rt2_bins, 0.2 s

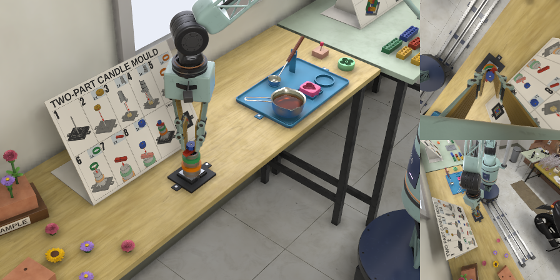R 824 234 133, 0 0 -100, 100 -9 0, 25. Camera 658 1598 1253, 6 -77 -63, -100 -8 0

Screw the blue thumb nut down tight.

0 128 128 128 128 128 73 255
